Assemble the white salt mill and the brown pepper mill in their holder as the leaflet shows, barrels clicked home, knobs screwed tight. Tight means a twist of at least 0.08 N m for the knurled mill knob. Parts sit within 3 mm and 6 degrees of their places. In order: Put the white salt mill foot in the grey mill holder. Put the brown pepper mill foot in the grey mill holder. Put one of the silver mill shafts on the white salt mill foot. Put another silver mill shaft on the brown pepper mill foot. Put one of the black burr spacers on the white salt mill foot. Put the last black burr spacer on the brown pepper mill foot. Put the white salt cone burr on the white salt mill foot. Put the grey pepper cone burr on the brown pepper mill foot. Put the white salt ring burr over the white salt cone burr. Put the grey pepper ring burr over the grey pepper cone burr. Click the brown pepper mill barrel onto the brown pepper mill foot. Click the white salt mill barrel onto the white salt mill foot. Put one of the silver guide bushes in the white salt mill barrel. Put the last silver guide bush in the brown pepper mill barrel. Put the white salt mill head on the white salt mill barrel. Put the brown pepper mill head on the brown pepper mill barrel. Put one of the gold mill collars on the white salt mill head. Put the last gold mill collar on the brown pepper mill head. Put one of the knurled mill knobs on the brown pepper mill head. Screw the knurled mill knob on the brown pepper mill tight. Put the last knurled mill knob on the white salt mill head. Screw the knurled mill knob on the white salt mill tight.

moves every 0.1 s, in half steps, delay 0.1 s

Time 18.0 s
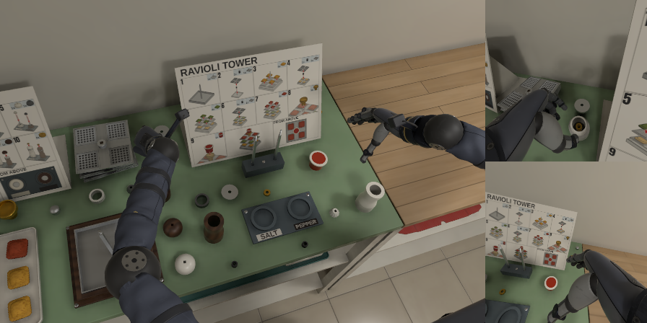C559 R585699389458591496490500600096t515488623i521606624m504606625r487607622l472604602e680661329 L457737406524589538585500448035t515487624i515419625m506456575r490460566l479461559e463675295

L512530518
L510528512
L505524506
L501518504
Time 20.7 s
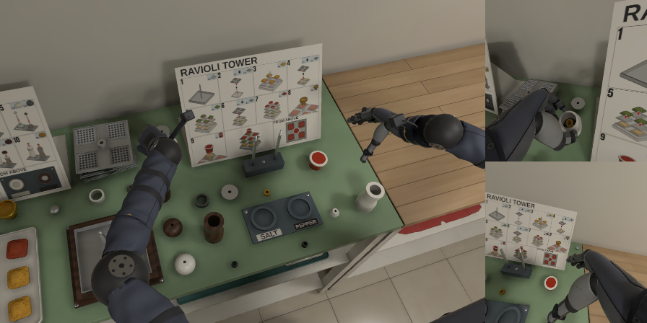C559 R585699390458591496490500600096t515488623i521606624m504606625r487607622l472604602e680661329 L462730401526589537581501441022t516479624i515428625m506456565r490459558l479459552e458671292

L577486429499522498500
L582496433500522500500t500479495m500499499r500499499l500499499e470486463
L586502435500522500500e479490471
L584500436499520498500e482494476
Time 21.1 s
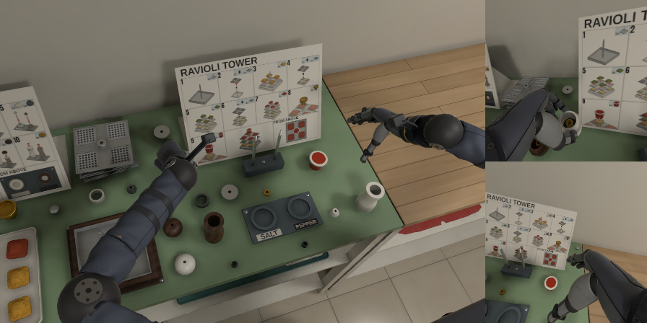C559 R585699390458591496490500600096t515488623i521606624m504606625r487607622l472604602e680661329 L478728386532589533571501429023t515479624i515428625m506455563r490458556l478458551e449667281

L584500436499518498500r500499499e486498480
L584500436499520498500e490498485
L585502433497520500500e492502491
L584502436498520501500e498504494
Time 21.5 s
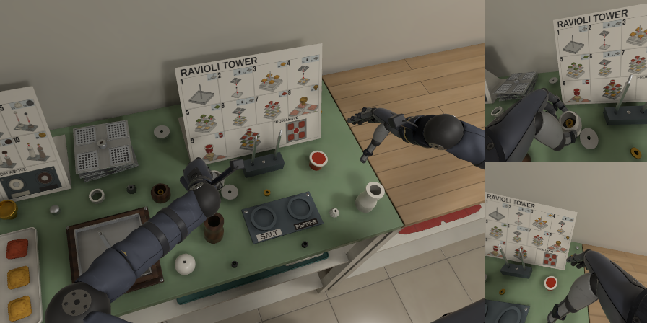C559 R585699390458591496490500600096t515488623i521606624m504606625r487607622l472604602e680661329 L497728372536589527560500420023t515479624i515428625m506455563r490457556l478458550e446666277

L587504439500522500500e500504503
L586508445499522498500e505506509
L584512457499518498500e515508521
L578522469500514500500e524518532
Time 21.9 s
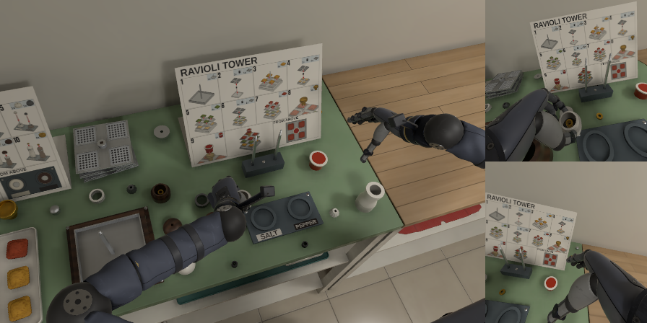C559 R585699390458591496490500600096t515488623i521606624m504606625r487607622l472604602e680661329 L515729359540589521547500412023t515479624i515428625m506455563r490457556l478458550e446667277

L567526484500512500500e524520532
L552530494499510498500e523524528
L529532497499506498500e513520515
L510530500
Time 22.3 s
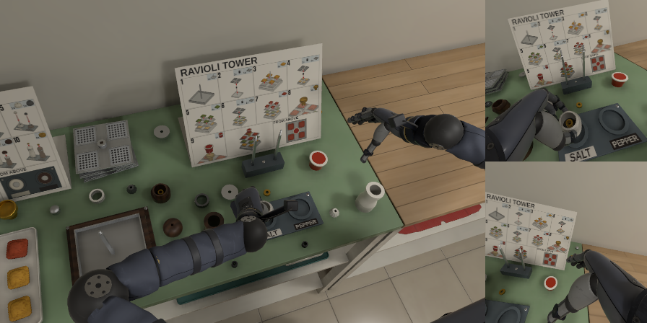C559 R586699390458591496490500600096t515488623i521606624m504606625r487607622l472604602e680661329 L529735356542589518540500408023t515479624i515428625m506455563r490457556l478458550e451672284

L500516500
hold
L500498500
hold
L500500500
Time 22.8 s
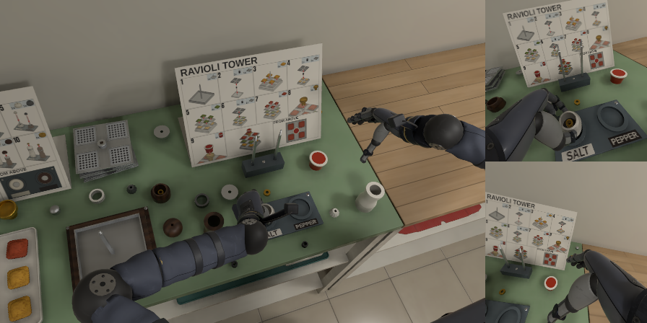C559 R585699390458591496490500600096t515488623i521606624m504606625r487607622l472604602e680661329 L529738356542589518539500408023t515479624i515428625m506455563r490457556l478458550e452674285

L502506499503500500500
L503512500
L503512500
L500512500
